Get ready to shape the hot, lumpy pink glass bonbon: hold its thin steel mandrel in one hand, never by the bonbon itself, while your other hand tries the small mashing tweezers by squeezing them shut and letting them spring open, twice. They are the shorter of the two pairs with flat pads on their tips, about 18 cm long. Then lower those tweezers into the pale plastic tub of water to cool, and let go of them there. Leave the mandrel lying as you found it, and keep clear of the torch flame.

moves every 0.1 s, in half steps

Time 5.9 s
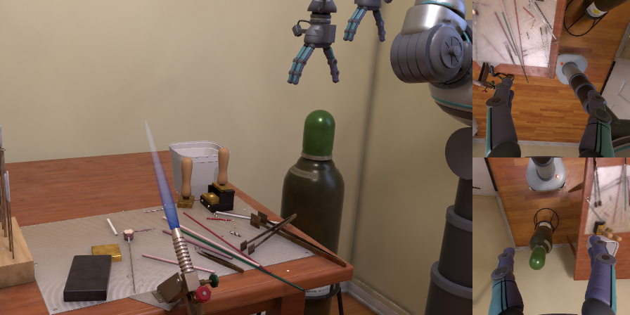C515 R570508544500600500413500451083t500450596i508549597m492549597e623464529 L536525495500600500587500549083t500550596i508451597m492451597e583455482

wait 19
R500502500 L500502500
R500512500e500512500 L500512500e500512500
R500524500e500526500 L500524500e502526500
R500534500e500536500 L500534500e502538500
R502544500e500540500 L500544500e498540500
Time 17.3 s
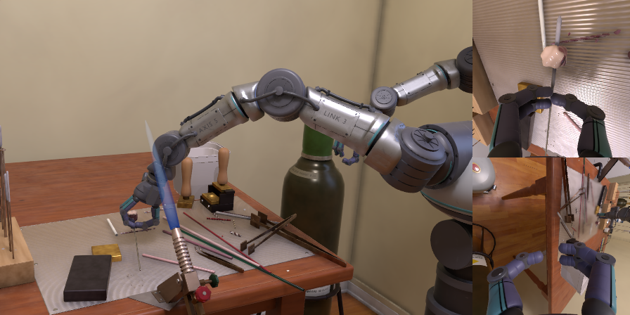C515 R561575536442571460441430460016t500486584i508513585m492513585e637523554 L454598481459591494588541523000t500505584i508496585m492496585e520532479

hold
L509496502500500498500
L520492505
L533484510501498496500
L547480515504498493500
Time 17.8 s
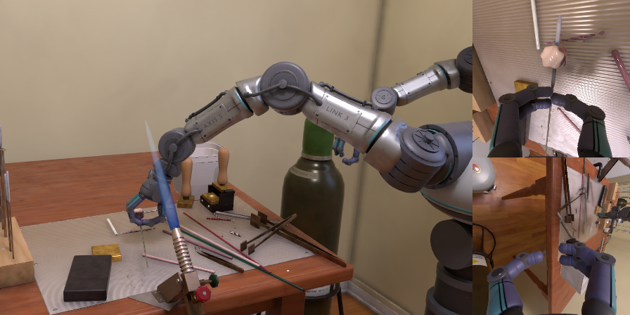C515 R561575536442571460441430460016t500486584i508513585m492513585e637523554 L459597482461592494589539524000t500505584i508496585m492496585e523528481

L559478521505498488500
L566478527505496486500
L571482536506494484500
L575486543507492480500
L578488549508492475500
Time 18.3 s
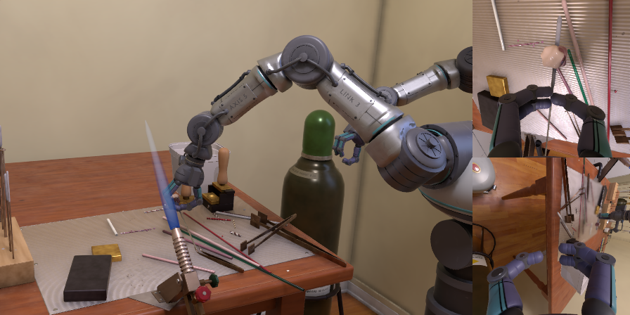C515 R561575536442571460441430460016t500486584i508513585m492513585e637523554 L477592490475597498592525530000t500505584i508496585m492496585e532517485

L581490552510492475500
L579492555512492474500
L579494555512492472500
L577494553510492473500
L574494550508492475500
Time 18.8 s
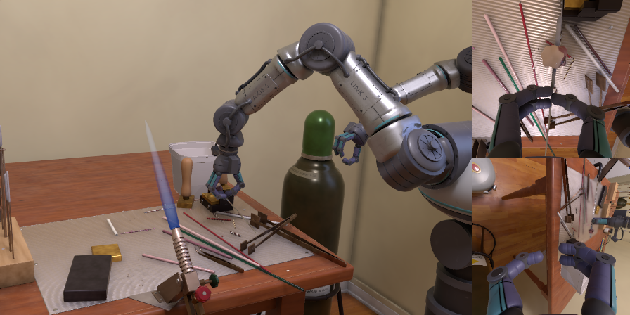C515 R561575536442571460441430460016t500486584i508513585m492513585e637523554 L499590505499600507592498538000t500505584i508496585m492496585e540512488

L574494552510492475500
L577492553512492474500
L579492555510490475500t500494495
L579494555510490473500
L579494555512492472500
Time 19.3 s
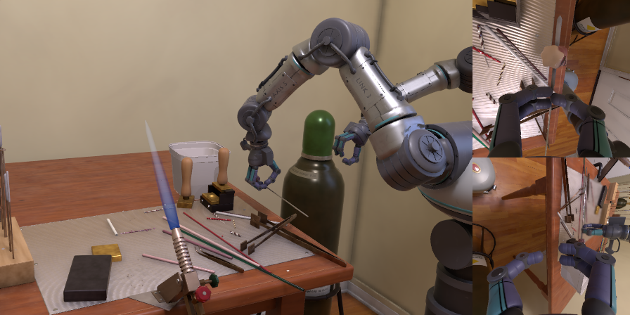C515 R561575536442571460441430460016t500486584i508513585m492513585e637523554 L521588520522596517585473544000t500505584i508496585m492496585e545509490

L579494553512492474500
L576494551510492475500
L572494550508492475500
L567494545509492477500
R500500500 L561494541510494481500e509504512
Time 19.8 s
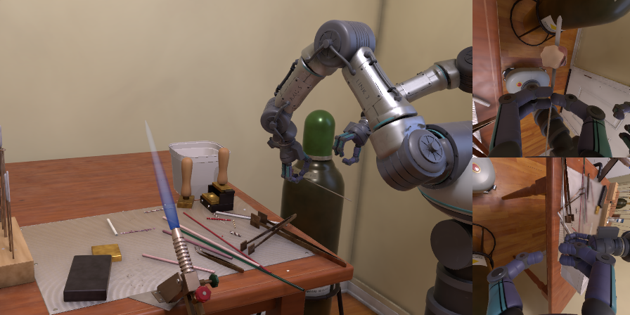C515 R561575536442571460441430460016t500486584i508513585m492513585e637523554 L541586535541586528573450547000t500505584i508496585m492496585e548509492

R497504497 L545496530507496486500
R492512494 L527498518504496491500
R483520488 L512498507
R475526483
R475530483 L500500500
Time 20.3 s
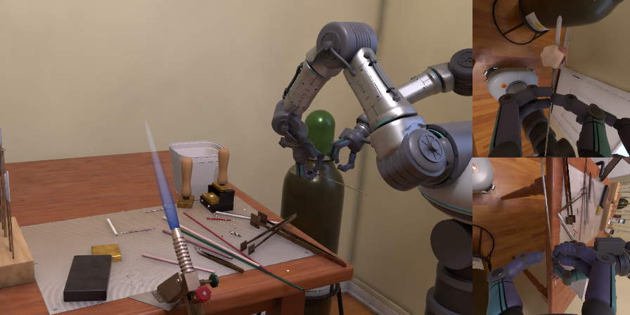C515 R558580534442571460441430460016t500486584i508513585m492513585e633525554 L548586539547582533567443547000t500505584i508496585m492496585e549510493

R477528483 L500500500
R482522486
R487516491
R492508494
R495504497
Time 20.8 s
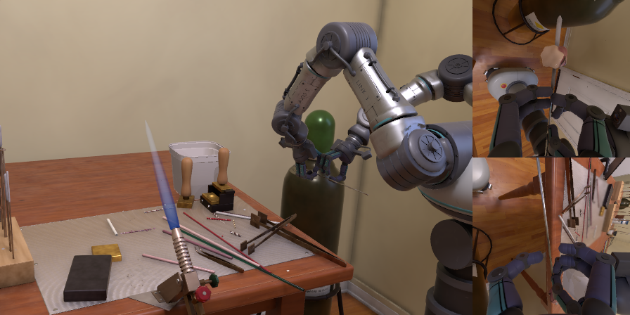C515 R553585531442571460441430460016t500486584i508513585m492513585e627528553 L548586539547582533568443547000t500505584i508496585m492496585e549510494

R498502499
hold
hold
Rt500503500i500498500m500498500
Rt500506500i500495500m500495500
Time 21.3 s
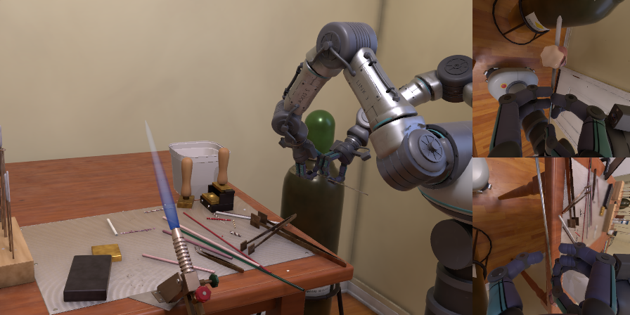C515 R553585530442571460441430460016t500486584i508513585m492513585e627528552 L548586539547582533568443547000t500505584i508496585m492496585e549510494

Ri500495500m500495500
Ri500495500m500495500
Rt500503500i500495500m500495500
Rt500503500i500495500m500495500
Rt500503500i500495500m500495500
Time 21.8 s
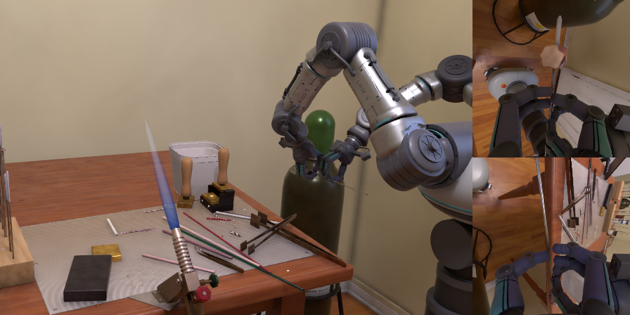C515 R553585530442571460441430460002t500493584i508506585m492506585e627528552 L548586539547582533568443547000t500505584i508496585m492496585e549510494

Rt500504500i500495500m500495500
Rt500504500
Rt500501499i500499499m500499499
Rt500503496i500497496m500497496
Rt500505494i500495495m500495495
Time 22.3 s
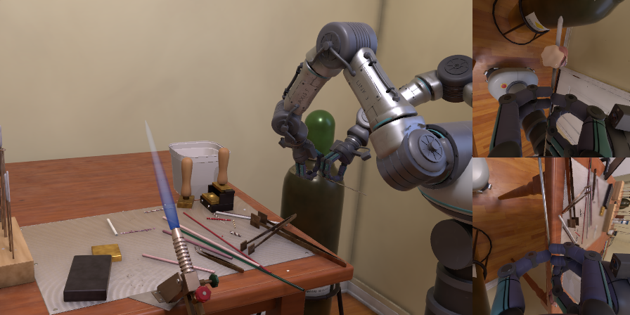C515 R553585530442571460441430460000t500494585i508503585m492503585e627528553 L548586539547582533568443547000t500505584i508496585m492495585e549510494

Rm500495496
Rt500506496i500495497m500495497 Lt500495496i500503499m500503499
Lt500498499i500501500m500501500
Lt500501500i500499500m500499500
hold
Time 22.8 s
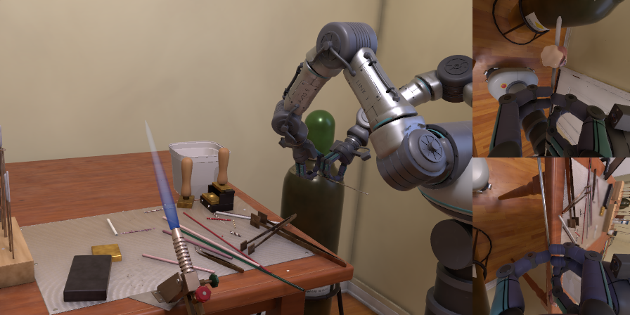C515 R553585530442571460441430460000t500494584i508503585m492503585e627529553 L548586539547582533568443547000t500505584i508495585m492495585e549510494

Lt500502500i500498500m500498500
Lt500504500i500496500m500496500
Lt500507500i500493500m500493500
Lt500509500i500491500m500491500
hold
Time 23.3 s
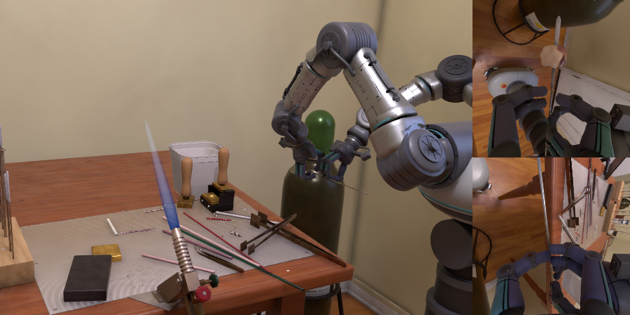C515 R553585530442571460441430460000t500494584i508503585m492503585e627528552 L548586539547582533568443547011t500512584i508489585m492489585e549510494

hold
hold
hold
hold
L500498500
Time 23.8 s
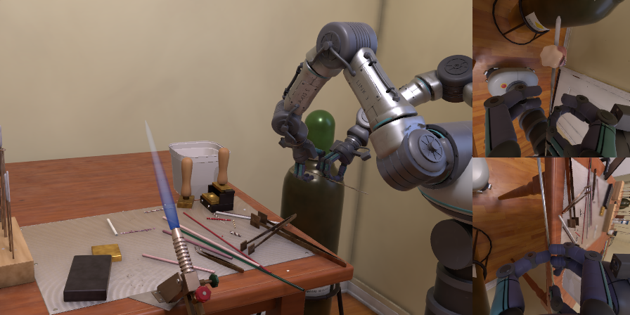C515 R553585530442571460441430460000t500494584i508503585m492503585e627528552 L548586539547582533568443547020t500516584i508485585m492485585e549510494

L498494499
L492486494
L487476489
L479464482498502500500
L473456476495508505500
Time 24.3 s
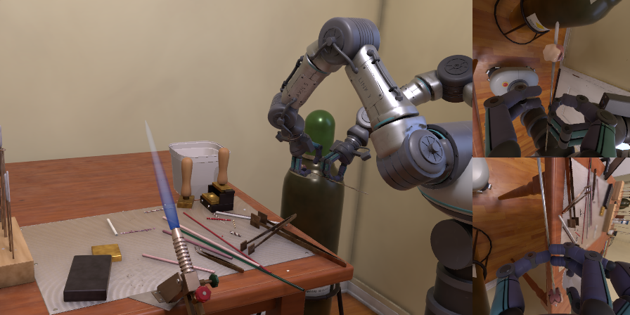C515 R553585530442571460441430460000t500494584i508503585m492503585e627528552 L545581537547582532568443546020t500516584i508485585m492485585e549507491

L471458464490522519500
L468466454485536532500
L468478444484548543500
L468488438483556549500
L470500435487558548500
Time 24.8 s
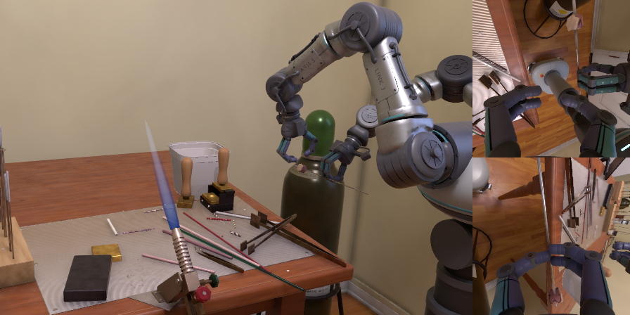C515 R553585530442571460441430460000t500494584i508503585m492503585e627529553 L536573523525597507594474522020t500516584i508485585m492485585e559501487

L469512433494558543500
L463526427499564531500
L460542419501570520500
L457556418500572510500
R500500500 L461562425499568502500
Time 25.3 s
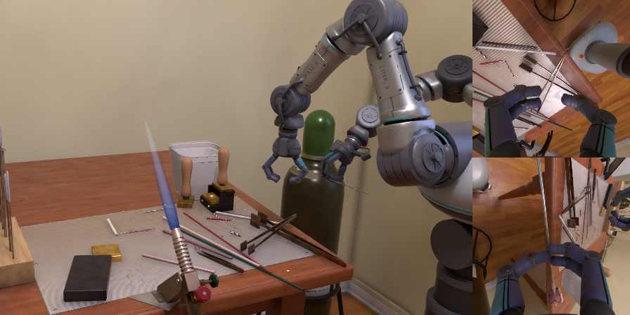C515 R553585530442571460441430460000t500494584i508503585m492503585e627529553 L526582503500600500592500462020t500516584i508485585m492485585e555499479

L474556443498550500500
L483542463500532500500
L492526483500516500500
L497516495
L500508500
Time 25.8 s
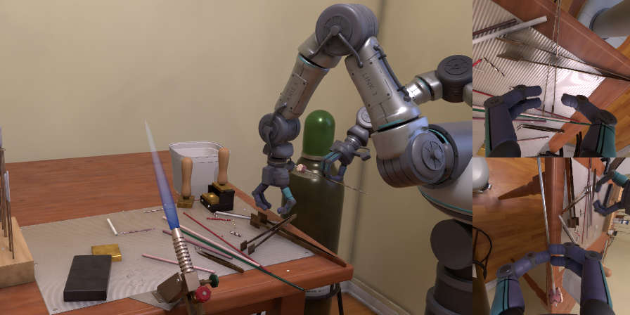C515 R553586530442571460441430460000t500494584i508503585m492503585e627529553 L521593494500600499578500438020t500516584i508485585m492485585e544502476

L502504500500500500500
hold
L500500500
hold
hold
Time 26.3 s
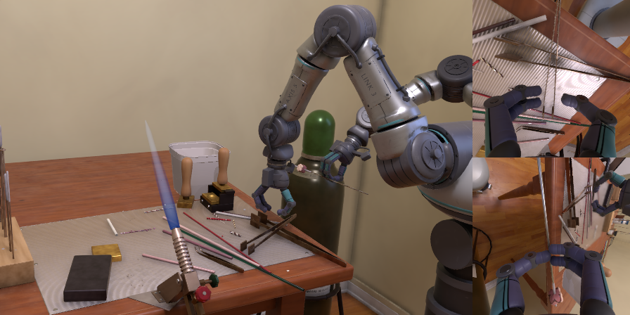C515 R553586530442571460441430460000t500494584i508503585m492503585e627529553 L521593494500600499578500438020t500516584i508485585m492485585e544503477

L500510500
L500522500
L500534500
L500538498500502500500
L500534498
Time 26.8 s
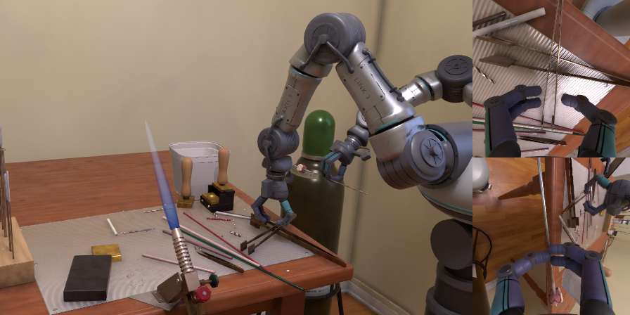C515 R553586530442571460441430460000t500494584i508503585m492503585e627529553 L521600494500600499578500437020t500516584i508485585m492485585e540507480

L500526500
L500516500
L500510500
hold
L502502500
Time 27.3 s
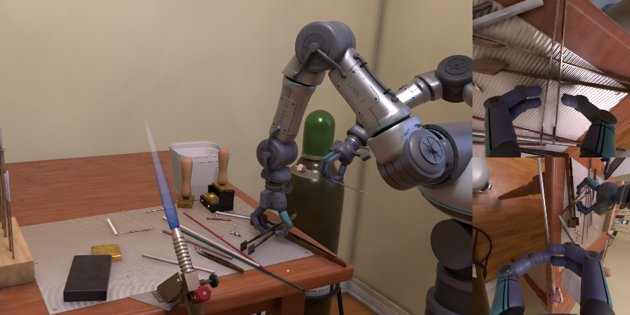C515 R553586530442571460441430460000t500494584i508503585m492503585e627529553 L521604494500600499578500437020t500516584i508485585m492485585e537510482

hold
hold
Lt500498500i500502500m500502500
Lt500495500i500505500m500505500
hold
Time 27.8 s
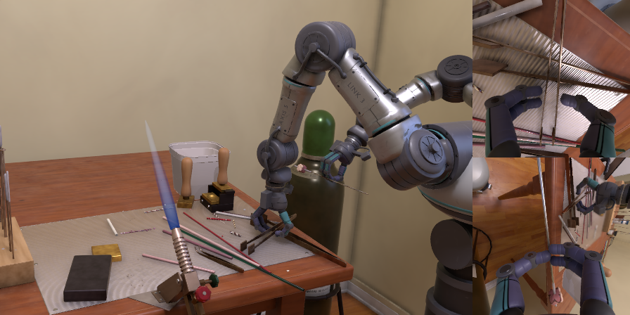C515 R553586530442571460441430460000t500494584i508503585m492503585e627529553 L521605494500600499578500437017t500515584i508486585m492486585e537510482

Lt500496500i500505500m500505500
Lt500499500i500504500m500502500
Lt500500499i500501499m500502499
Lt500499498i500502498m500502498
Lt500498498i500501498
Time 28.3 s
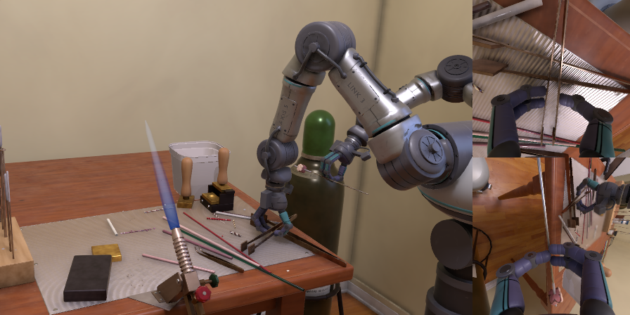C515 R553586530442571460441430460000t500494584i508503585m492503585e627529553 L521605494500600499578500437012t500513584i508490585m492489585e537510482

Lt500496499i500503499m500503499
hold
Li500502500
Li500502499m500503499
Li500503499
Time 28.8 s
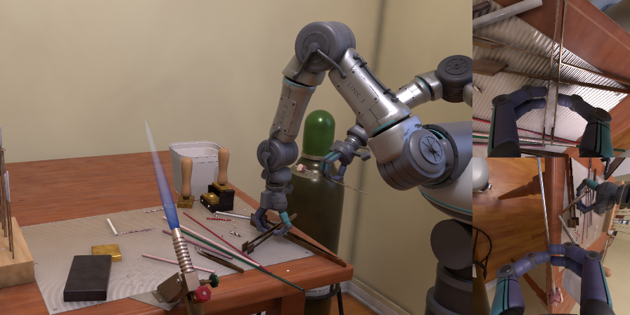C515 R553586530442571460441430460000t500494584i508503585m492503585e627529553 L521605494500600499578500437009t500511583i508491584m492491584e537510482

Lm500503499
Lt500497498
Rt500507495i500496498
hold
hold
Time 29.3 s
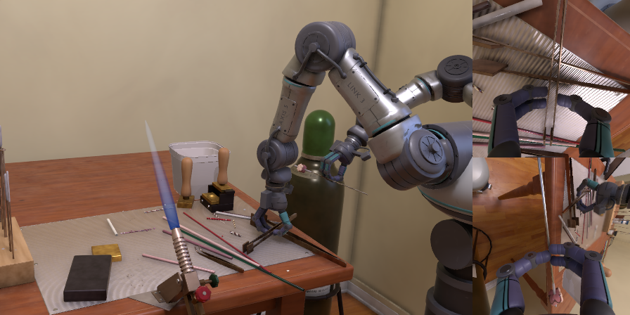C515 R553586530442571460441430460000t500494584i508503585m492503585e627529553 L521605494500600499578500437007t500510583i508492584m492492584e537510482

L500494500
L500488500
L499478502
L497466505502498501500
L493448512509492502500
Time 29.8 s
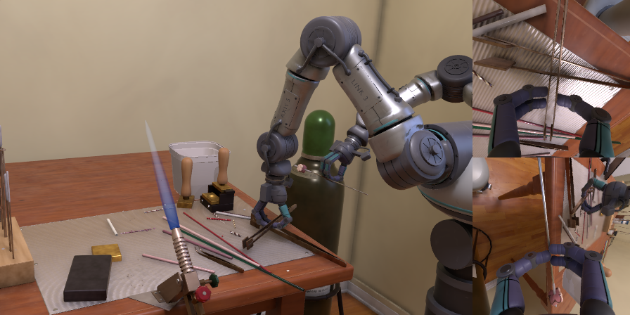C515 R553586530442571460441430460000t500494584i508503585m492503585e627529553 L521600494499600500578501438007t500510583i508492584m492492585e540507480

L487432522513488501500
L479414534517482502500
L475404541521478503500
L474398544523478503500
L474398544523478503500
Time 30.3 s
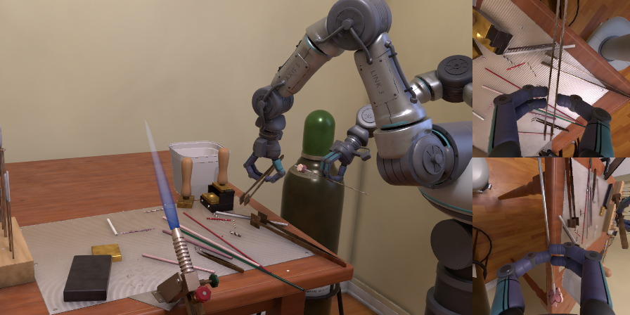C515 R553586530442571460441430460000t500494584i508503585m492503585e627529553 L515577504496598517587512453007t500510583i508492584m492492585e549498469

L474398544523478503500t500498500m500503498
L474398545524476504500e530488497
L473406548526476504500e525492508
L469418551528474504500
L465436558530470505500
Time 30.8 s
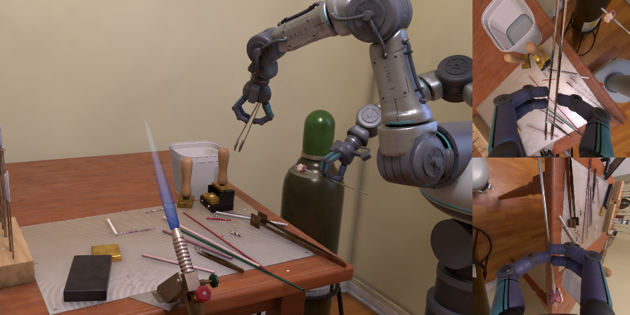C515 R553585530442571460441430460000t500494584i508503585m492503585e627529553 L507550517486592538595523478007t500510584i508492584m492492584e555496468

L461456567534468504500
L458472572536466505500
L455482575538462505500
L455486577538462505500
L455488577539462507500
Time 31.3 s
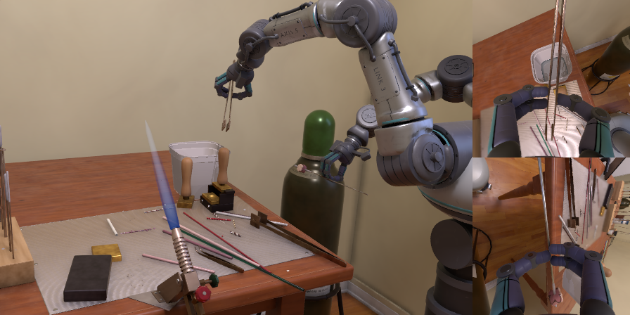C515 R553586530442571460441430460000t500494584i508503585m492503585e627529553 L495542537466574558594528520007t500510584i508492584m492492584e551499477

L457490576541462506500
L460494572538464505500
L465506560536464505500
L473520550536464505500
L480534538536466505500t500497498m500502500
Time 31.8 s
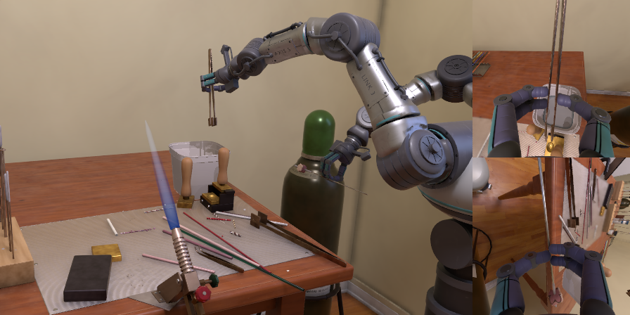C515 R553586530442571460441430460000t500494584i508503585m492503585e627529553 L484543555441549564579518559007t500510584i508492584m492492584e549508491

L484544529536468505500
L489544521532470504500
L492538516526472504500
L495528512519480503500
L496518507513488503500
